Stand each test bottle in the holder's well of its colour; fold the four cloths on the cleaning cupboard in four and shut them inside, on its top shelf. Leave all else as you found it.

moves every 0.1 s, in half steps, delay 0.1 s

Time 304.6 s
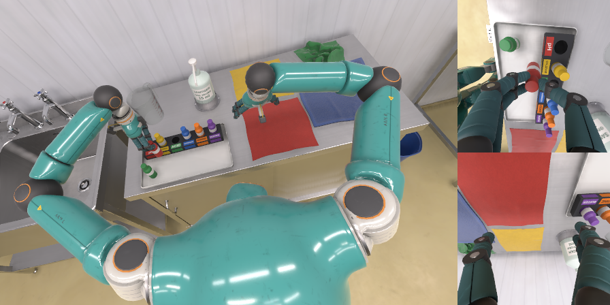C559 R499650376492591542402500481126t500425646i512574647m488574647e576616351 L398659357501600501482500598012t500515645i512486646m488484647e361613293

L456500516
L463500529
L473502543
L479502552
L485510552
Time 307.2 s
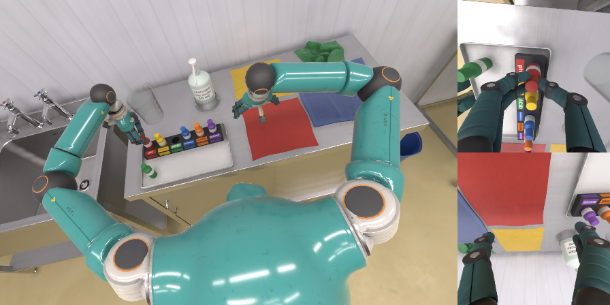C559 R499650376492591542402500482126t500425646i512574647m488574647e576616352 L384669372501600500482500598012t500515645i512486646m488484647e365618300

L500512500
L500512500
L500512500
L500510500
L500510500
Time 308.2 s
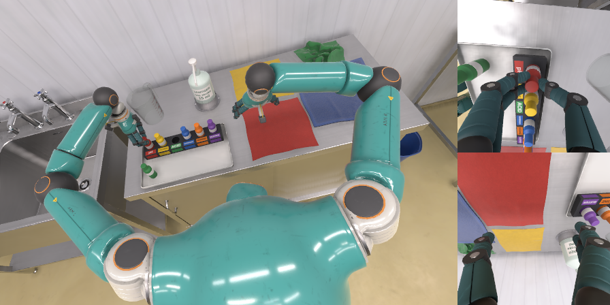C559 R499650376492591541402500482126t500425646i512574647m488574647e576616352 L384672372501600500482500598012t500515645i512486646m488485647e365620300

hold
Lt500496499i500503499m500505498
Lt500501500i500501500m500501500
Lt500501500i500498500m500498500
Lt500502500i500497500m500497500
Lt500503500i500495500m500496500
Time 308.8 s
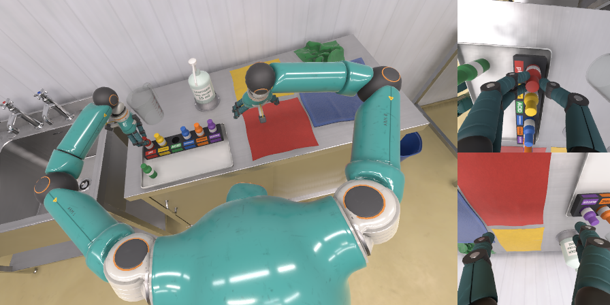C559 R499650376492591542402500482126t500425646i512574647m488574647e576616352 L384672372501600500482500598015t500517646i512486646m488483647e365620300

Lt500508500i500491500m500492500
Lt500513500i500487500m500489500
hold
hold
hold
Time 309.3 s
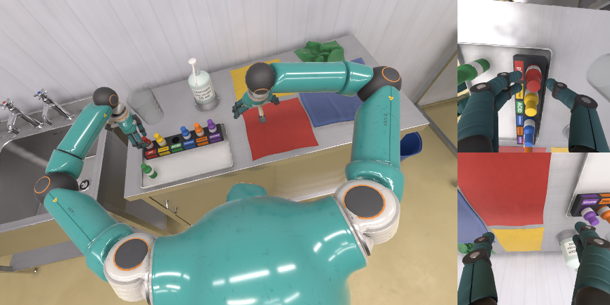C559 R499650376492591542402500482126t500425646i512574647m488574647e576616352 L384672372501600500482500598040t500529646i512473646m488472647e365620300

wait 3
Lt500499500
hold
hold
L502474500498500502500
L502450498
L503452487
L506470470
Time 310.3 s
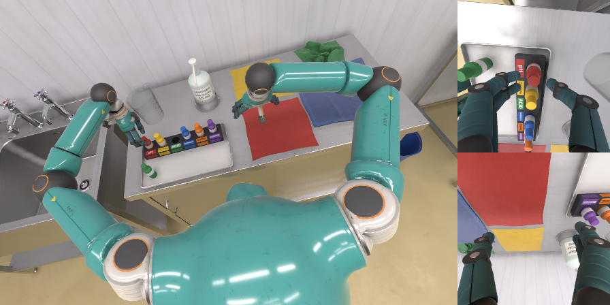C559 R499650376492591542402500482126t500425646i512574647m488574647e576616352 L384667372500600500482500598042t500530646i512471646m488471647e365617300

L508480451
L512486434
L514492431
L512498436
L511506440
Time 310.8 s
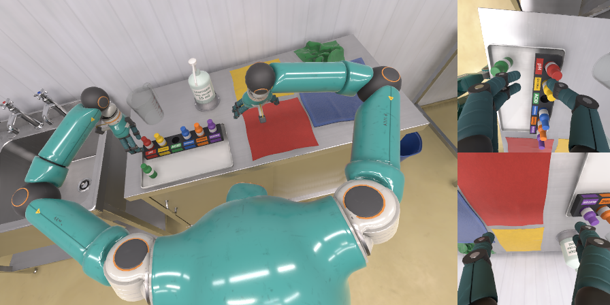C559 R499650376492591542402500481126t500425646i512574647m488574647e576616352 L386661359499600500482500598042t500530646i512471646m488471647e359614290

L510510443
L510516444
L511522448
L507516468
hold
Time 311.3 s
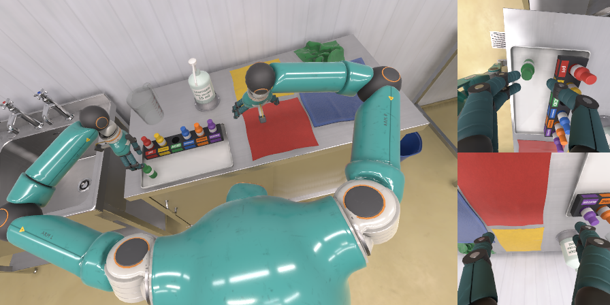C559 R499650376492591542402500481126t500425646i512574647m488574647e576616351 L389664343499600500482500598042t500530646i512471646m488471647e354612277

L500500500
hold
hold
L498510498
L498520498
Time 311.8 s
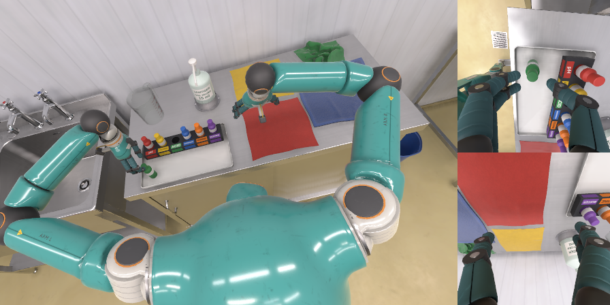C559 R499650376492591542402500482126t500425646i512574647m488574647e576616352 L389665342500600500482500598042t500530646i512471646m488471647e354612276

L498524500
L500524502
L500524500
L500522500
L500514500
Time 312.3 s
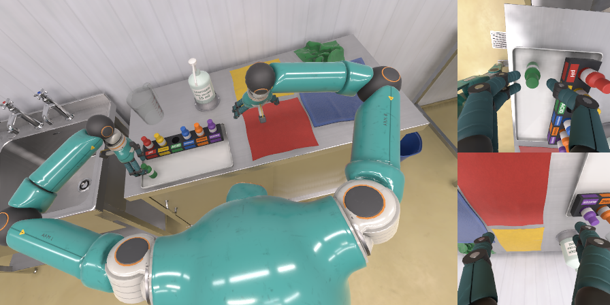C559 R499650376492591542402500482126t500425646i512574647m488574647e576616352 L389671342500600500482500598042t500530646i512471646m488471647e354614276

hold
hold
hold
Lt500495500i500505500m500506499
hold
Lt500495500m500506500
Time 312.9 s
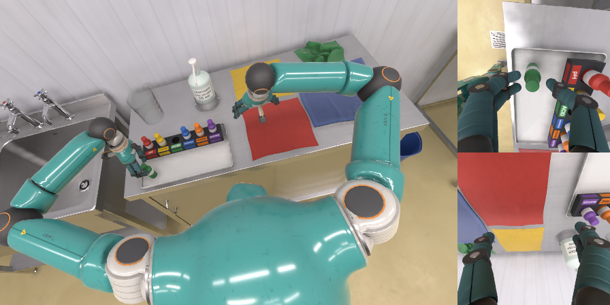C559 R499650376492591542402500482126t500425646i512574647m488574647e576616352 L389673342500600500482500598038t500528646i512473646m488473647e354615276

Lt500495500i500505500m500505500
Lt500495500i500505500m500505500
Lt500495500m500505500
Lt500495500i500505500m500505500
Lt500495500i500504500m500505500
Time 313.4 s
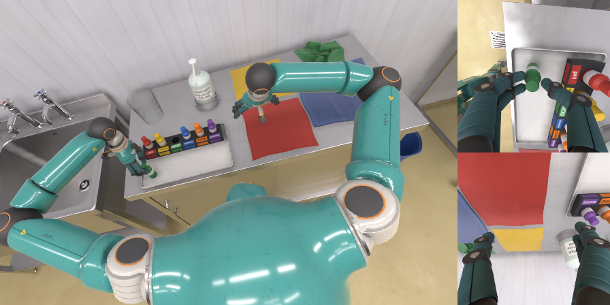C559 R499650376492591542402500482126t500425646i512574647m488574647e576616352 L389673342500600500482500598023t500520646i512479646m488481647e354615276

Lt500495500i500505500m500505500
Lt500495500i500505500m500505500
Lt500500499i500505500m500500499
Lt500500499i500505500m500500499
Li500502500
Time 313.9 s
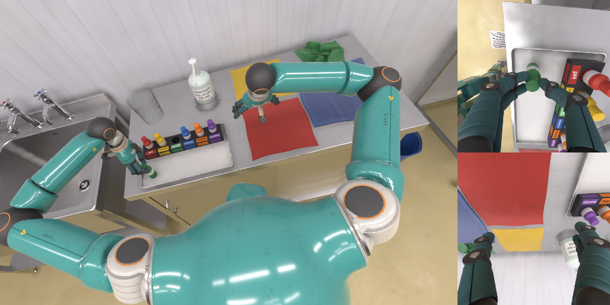C559 R499650376492591542402500482126t500425646i512574647m488574647e576616352 L389673342500600500482500598015t500517646i512486647m488484647e354614276

Lt500494498m500504499
Lt500490497i500502498m500507498
Lt500492498i500502499m500506499
Li500504498
Lm500507498
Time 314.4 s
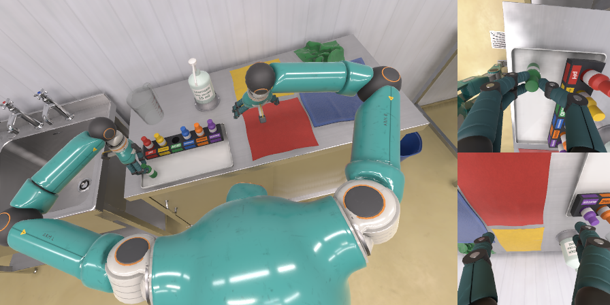C559 R499650376492591542402500482126t500425646i512574647m488574647e576616352 L389673342500600500482500598013t500515645i512486646m488484647e354615276

Li500505498
Lt500493498
hold
L500488500500500498500m500507498
L500466500t500493497
L498454511
L497454525m500508497
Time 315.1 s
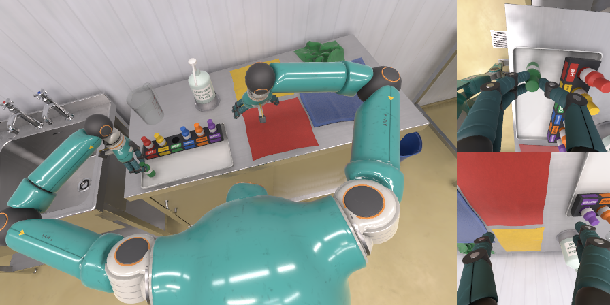C559 R499650376492591542402500482126t500425646i512574647m488574647e576616352 L389668342500600500482500598013t500515646i512486646m488484647e354613275

L496462540t500492497i500506498m500509497
L497468552
L505478550
L517486541
L532492532
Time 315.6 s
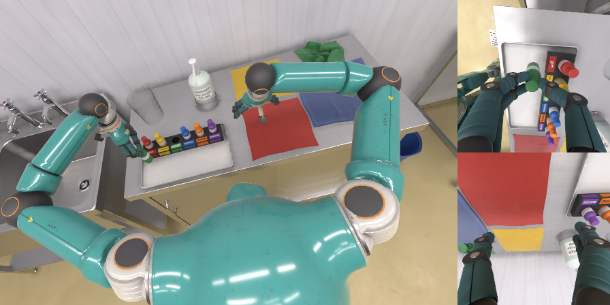C559 R499650376492591542402500482126t500425646i512574647m488574647e576616352 L389660353501600499482501598012t500515645i512487646m488484647e357613285

L544496523
L553498517502500500500
L556500514e519498533
L557500516e522496536
L557498518
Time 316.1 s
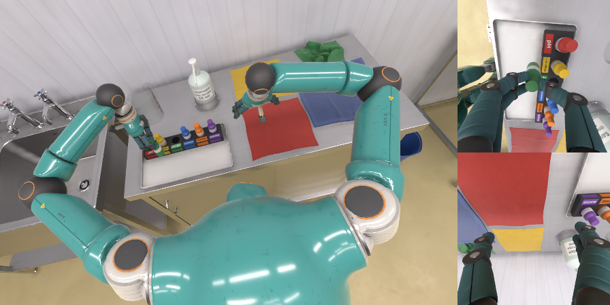C559 R499650376492591542402500482126t500425646i512574647m488574647e576616351 L403659359500600500482500598012t500515645i512487646m488484647e362614295

L546502525
L532498534
L520500543
L507502550
L496508554
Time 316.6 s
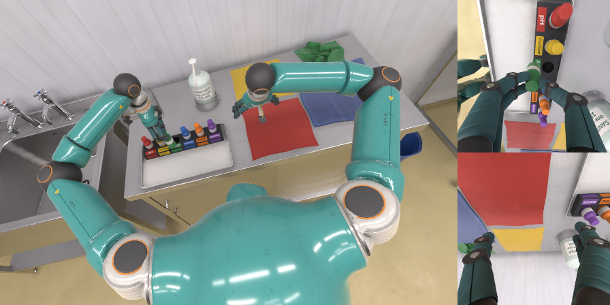C559 R499650376492591542402500482126t500425646i512574647m488574647e576616351 L412659368501600500482500598012t500515645i512487646m488484647e370615306

L493514553
L494514538
L496508517
hold
hold
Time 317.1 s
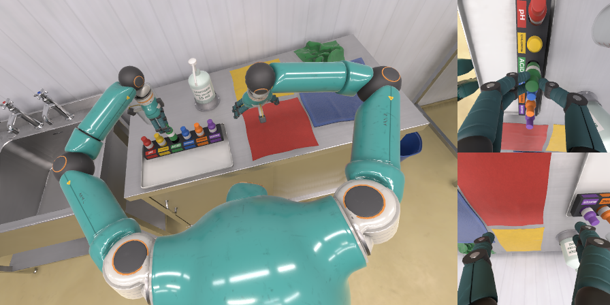C559 R499650376492591542402500482126t500425646i512574647m488574647e576616351 L411662377501600500482500598012t500515645i512487646m488484647e376616312

hold
hold
L500502500
L500506500i500505498m500510496
L500510498500500502500
L500512498
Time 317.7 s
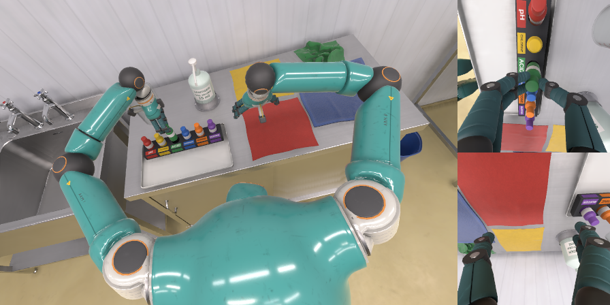C559 R499650376492591542402500482126t500425646i512574647m488574647e576616351 L411663377500600500482500598012t500515645i512487646m488485647e375617312

L500510500
L500510500
L500512500
L500512500
L502510500
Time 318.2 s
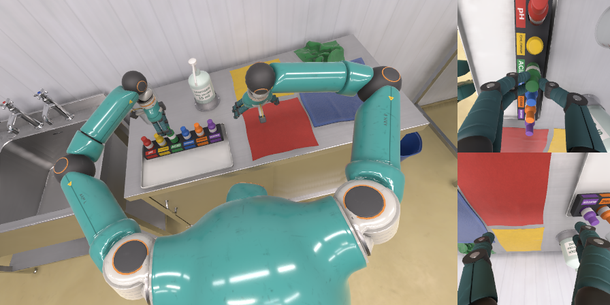C559 R499650376492591542402500482126t500425646i512574647m488574647e576616351 L411666377500600500482500598012t500515645i512487646m488485646e375618312

L502510500
L500512500
L500512500
L500510500
L500510500
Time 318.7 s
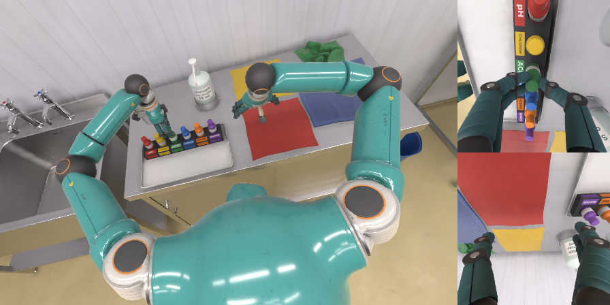C559 R499650376492591542402500482126t500425646i512574647m488574647e576616351 L411669377500600500482500598012t500515646i512487646m488485646e375619312

L500512500
L500512500
L500510500
L500510500
L500512500
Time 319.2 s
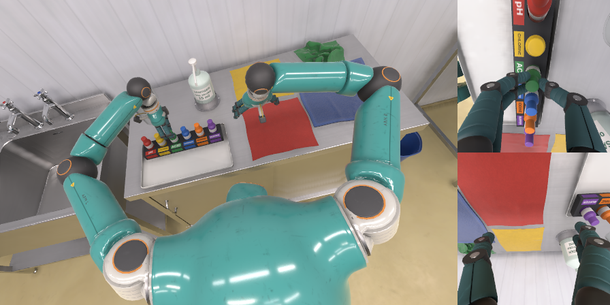C559 R499650376492591542402500482126t500425646i512574647m488574647e576616351 L411672377500600500482500598012t500515646i512487646m488485646e375621312

L500500500
hold
hold
hold
hold
hold
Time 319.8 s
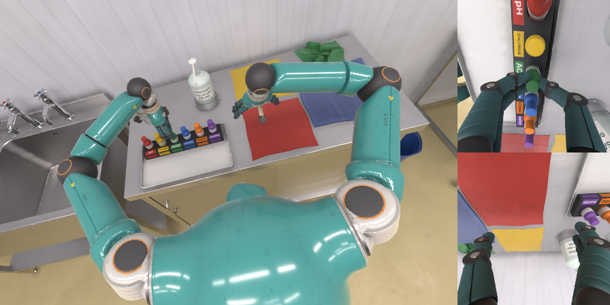C559 R499650376492591542402500482126t500425646i512574647m488574647e576616351 L411672377500600500482500598012t500515646i512487646m488485646e375621312

Lt500493497i500503499m500508497
Lt500497499i500501500m500504499
Lt500501500i500499500m500499500
Lt500502500i500498500m500498500
Lt500503500i500497500m500497500
Lt500504500i500496500m500496500
Lt500509500i500490500m500490500
Lt500511500i500488500m500489500
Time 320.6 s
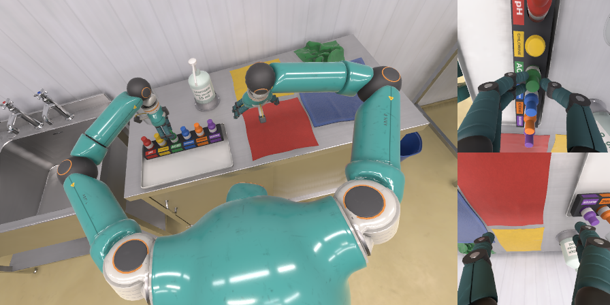C559 R499650376492591542402500482126t500425646i512574647m488574647e576616351 L411672377500600500482500598021t500520646i512483646m488481646e375621312

hold
Li500494500
hold
hold
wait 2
L500474500
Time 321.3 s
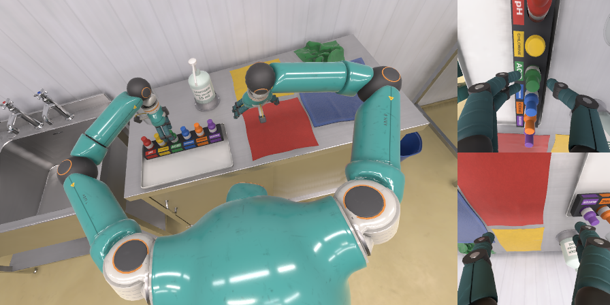C559 R499650376492591542402500482126t500425646i512574647m488574647e576616351 L411672377500600500482500598042t500530646i512472646m488471646e375621312

L502448498
L506440490502500500500
L512450481506500501500
L521456467509500502500
L531464454509500502500
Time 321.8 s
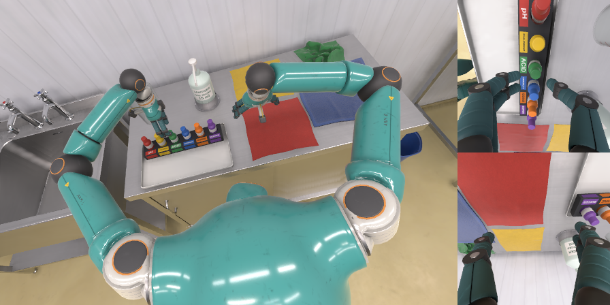C559 R499650376492591542402500482126t500425646i512574647m488574647e576616351 L412661375500600503482497598042t500530646i512472646m488471646e374616310

L536474451508500500500
L537486453
L540494456500500500500
L542494458
L546496457
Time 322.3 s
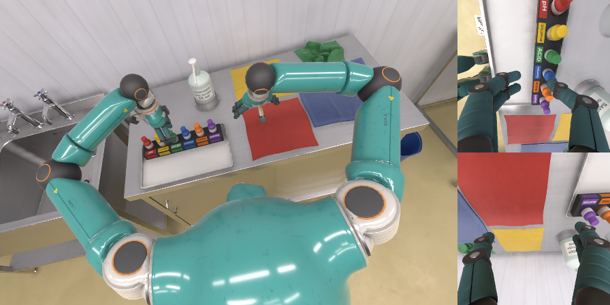C559 R499650376492591542402500482126t500425646i512574647m488574647e576616351 L421655363499600509482491598042t500530646i512472646m488471646e370613306

L544498458
L527500474
L508500492
L502500500
hold
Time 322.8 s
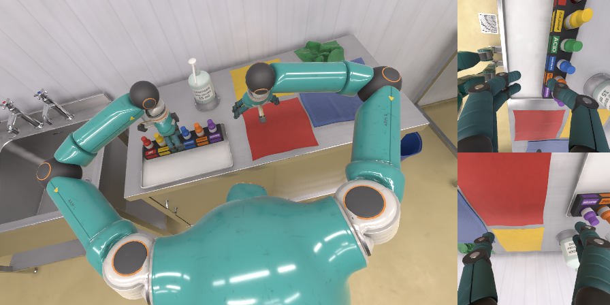C559 R499650376492591542402500482126t500425646i512574647m488574647e576616351 L430654355498600509482491598042t500530646i512472646m488471646e371612307

hold
hold
B500499500
B500495500
B500490500
B500484500
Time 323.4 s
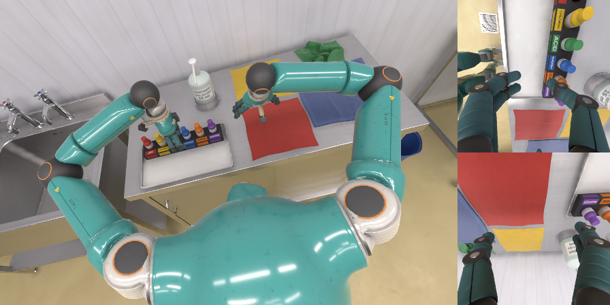C559 R500650376492591542402500482126t500425646i512574647m488574647e577616352 L431654355499600508482492598042t500530646i512472646m488471646e372612307

B499479499
B499475499
B499471500
B499468500
B499466499
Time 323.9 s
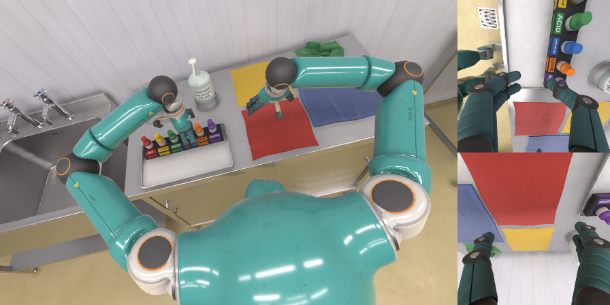C559 R513650378492591542402500482126t500425646i512574647m488574647e589616353 L444654357499600508482492598042t500530646i512472646m488471646e384612309

B500464499
B500463499
B499464500
B499465500
B499467499
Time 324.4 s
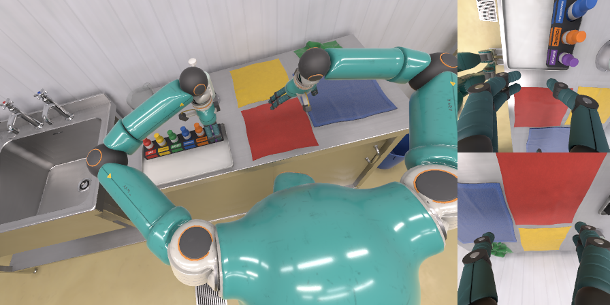C559 R533650382492591542402500482126t500425646i512574647m488574647e608616356 L464654361499600508482492598042t500530646i512472646m488471646e403612313

B499469499
B499473500
B500477500
B500481499
B500486499
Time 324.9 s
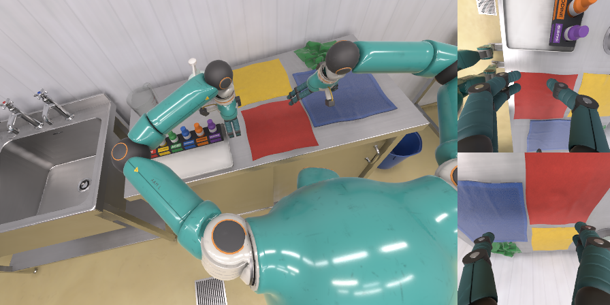C559 R549650384492591542402500482126t500425646i512574647m488574647e624616359 L479654363498600508482492598042t500530646i512472646m488471646e419612315

B500491500
hold
hold
hold
R496502509497494497500t500508500i500492500m500492500 L501500514500494500500t500498499m500501500
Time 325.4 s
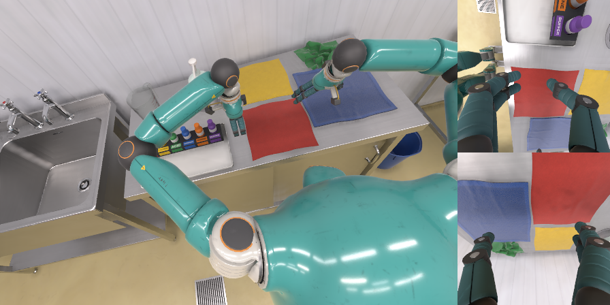C559 R551650385492591542402500482126t500425646i512574647m488574647e628616359 L482654364499600508483492598042t500530646i512472646m488471646e423612316

R496506519495488495500t500512500i500488500m500488500 L506500527500488498500t500491498i500505499m500506499
R495508524493486495500t500511500i500489500m500489500 L507502533500484498500t500498499i500501500m500501500
R493508522492486493500t500509499i500490499m500490499 L505504534500484498500t500492498i500506499m500506499
R490508521494484493500t500507500i500489500m500489500 L505504532500484500500t500502501i500501501m500500501
R490508521494484493500t500506500i500489500m500489500 L505504532500484500500t500497500i500502500m500503500
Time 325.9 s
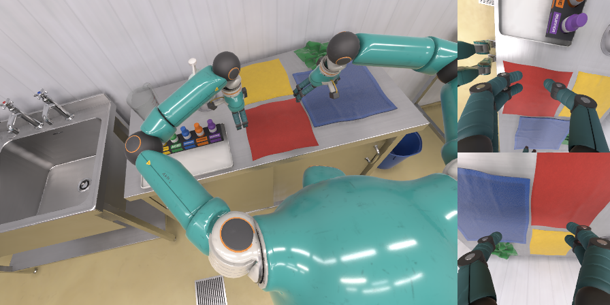C559 R550652390493593536404503471102t500439646i512558647m488558647e626617360 L483655371499600507471493595031t500523644i512475646m488475646e426613320

R492510520494486493500t500506500i500488500m500488500 L505504532500484498500t500504502i500499501m500499501
R492510520495486495500t500507500i500489500m500489500 L505506530500486498500
R492512520493486495500t500507500i500489500m500489500 L505508530500486498500m500499500
R492512520492486493500t500508500i500488500m500488500 L505508530500484498500t500501500
R492512520494486493500t500508500i500488500m500488500 L506508527500484498500
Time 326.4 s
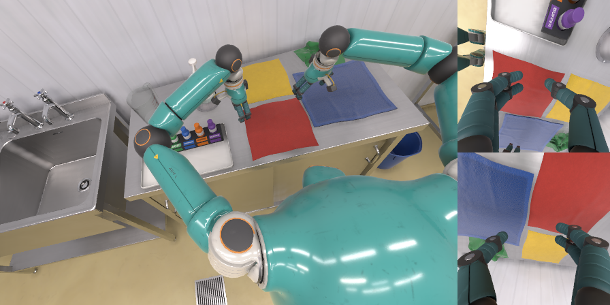C559 R548655395493596528409506458076t500449646i512542647m488542647e623617361 L485656379499600506457494590035t500527646i512475647m488475647e431614325

R492512520494486493500t500509500i500488500m500488500 L504508528500486500500
R492512518494486493500t500509500i500489500m500489500 L504508528500486500500
R492512518495486495500t500510500i500495500m500495500 L506510527500484498500
R492512518493486495500t500512500i500496500m500496500 L506510525500484498500
R492514518493486495500t500512500 L506510525500486498500
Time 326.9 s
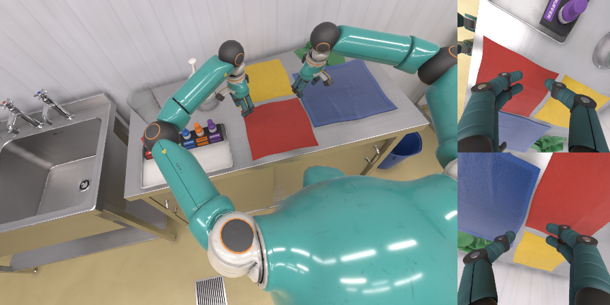C559 R546658400495597522416508446048t500463646i512528647m488528647e618618363 L486659386499600505444495583035t500527646i512475647m488475647e437615329

R492514518493484495500t500503499i500495499m500495499 L506510525498486500500
R492516518493486495500t500509497i500490497m500490497 L504512526498486500500
R492516518493486497500t500504499i500498499m500498499 L504514526498486498500
R490518519493486497500t500509498i500496499m500496499 L503518524498486498500
R490518519493486495500t500499501i500504501m500504501 L505518523500486500500
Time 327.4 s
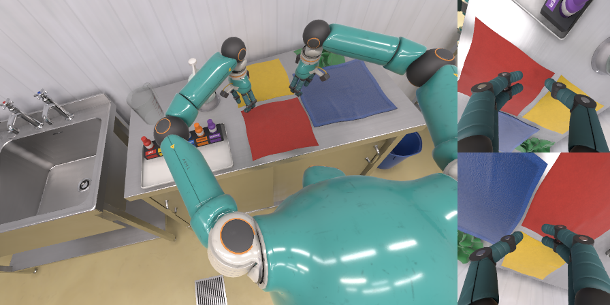C559 R544662405496599514425507434029t500474644i512521645m488521645e612619364 L488662393500600503434498575035t500527646i512475647m488475647e442616332

R492518518493486495500i500504501m500504501 L505518523500486500500
R492520518491486498500 L505520523498484498500
R492522518491486498500 L505524523498484498500
R491522516493486497500 L503524522498486500500
R491522514493486497500 L503524522498486500500
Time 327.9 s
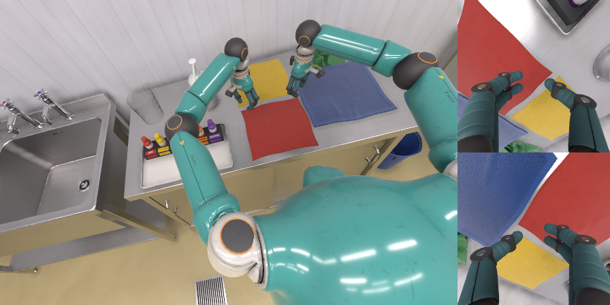C559 R541668410498600506435503424034t500473645i512525646m488525646e604621365 L489668400500600501424499565035t500527646i512475647m488475647e448618336

R491522516493486495500 L505524521500486498500
R491520516493486495500 L506522519500488498500
R494512510 L503514512500492500500
hold
R500500500 L500500500
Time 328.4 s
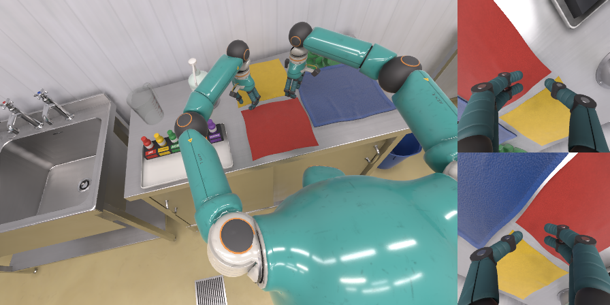C559 R539673413500600500443500418034t500473645i512525646m488525646e596622365 L490673404500600500418500557035t500527646i512475647m488475647e454621338

hold
R500502500
hold
hold
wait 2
R504514507 L498516509
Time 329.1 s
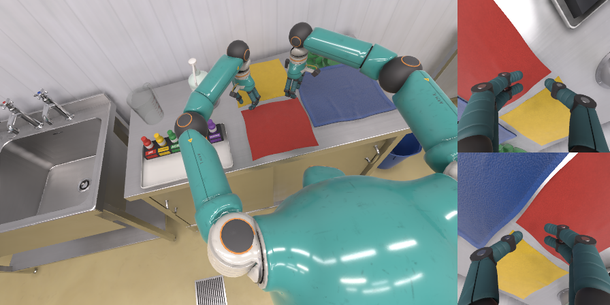C559 R539673413500600500443501418034t500473645i512525646m488525646e596622365 L490673404500600500418500557035t500527646i512475647m488475647e454621338

R505530515 L495530515
R505540515498498500500 L496538517
R505536511 L497536515500500500500
R504536507 L498536509
R503538503 L499538504
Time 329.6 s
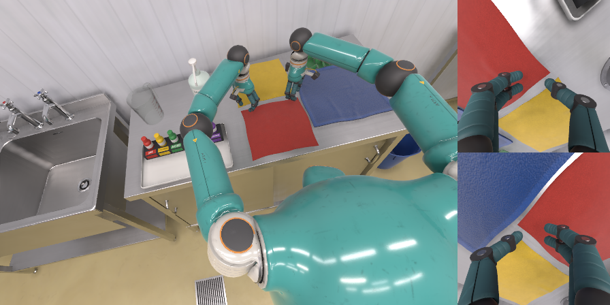C559 R541680416500600499444500417034t500473645i512525646m488525646e595626365 L489680407500600500418500557035t500527646i512475647m488475647e457624339

R500538502 L500538502
R500538500 L500536502
R500522500 L500522500
R500506500 L500508500
hold
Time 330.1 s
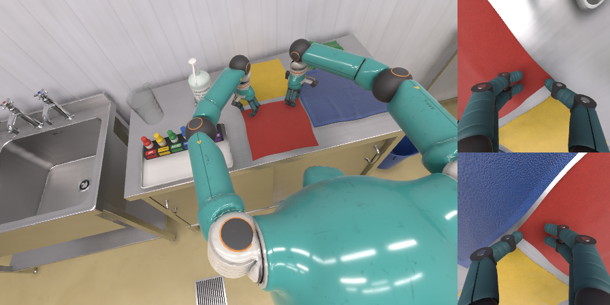C559 R541689416500600500444500417034t500473645i512525646m488525646e594631364 L489689408500600500418500557035t500527646i512475647m488475647e458629339

L500500500
hold
hold
R500502500
R500504500 L500502500
R500506500 L500506500
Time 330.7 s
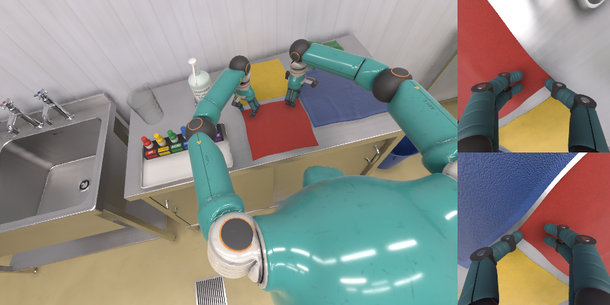C559 R541689416500600500444500417034t500473645i512525646m488525646e594631364 L489689408500600500418500557035t500527646i512475647m488475647e458629339

R500506500 L500508500
R500506500 L500506500
R500506500 L500504500
R500506500 L500504500
R500508500 L500506500
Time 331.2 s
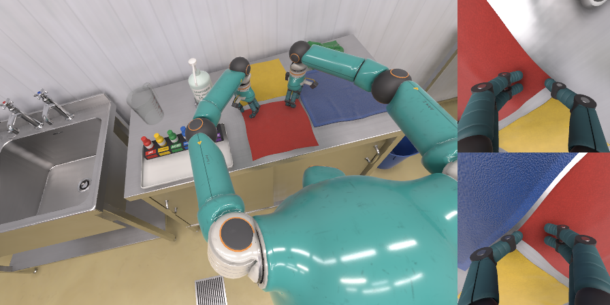C559 R541691416500600500444500417034t500473645i512525646m488525646e594632364 L489691408500600500418500557035t500527646i512475647m488475647e459629339

Ri500501501m500501501 L500508500
Rt500500501
R500508500t500502500i500499500m500499500 L500508500t500497499i500501500m500501500
R498508498500500500500t500510497i500493498m500493498 L502506500t500491498i500505499m500505499
R497508497t500519494i500486496m500486496 L503506497t500484495i500511497m500511497
R497506497t500525490i500481494m500481494 L503504497t500477491i500517495m500517495
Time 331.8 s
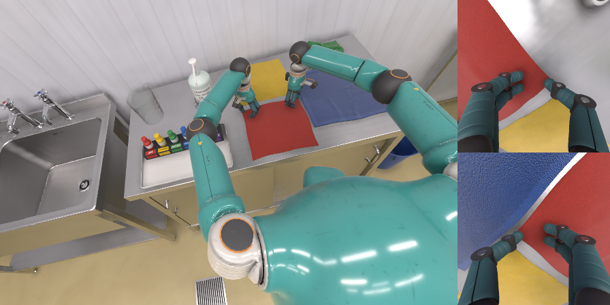C559 R541691416500600500444500417030t500476645i512523646m488523646e594632364 L490691407500600500418500557030t500524645i512477646m488477646e459630339

R499502496t500520492i500483495m500483495 L502504498t500479490i500518494m500518494
R499500496t500512496i500488497m500487497 L502500498t500486494i500514496m500514496
R497498495t500505500i500493499 L503498497t500491497i500510497m500510497
R497502495t500501502i500497501m500496500 L505502497t500492498i500508498m500509498
R497506497t500507498i500492498m500491497 L505506497t500489496i500511497m500512496
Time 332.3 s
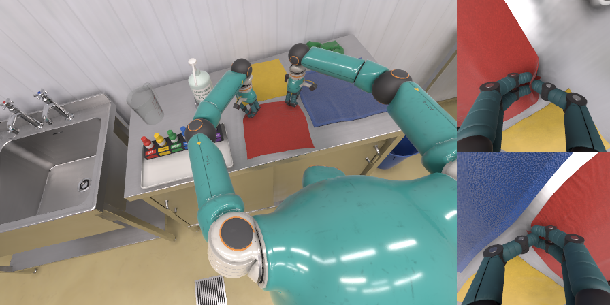C559 R540692415500600500444500417000t500499637i512504641m488505642e595632364 L491692407500600500418500557000t500506639i512490642m488490643e458630339

R495508497t500509496i500491497m500489496 L505506497t500488494i500512495m500513495
R495508495t500510495i500491496m500489496 L505508497t500487494i500513495m500514495
R497508495t500511495i500491497m500489496 L505508497t500486493
R497508495 L505508497i500513495
R497508495t500512494i500491496m500490496 L505508495i500514495m500514494
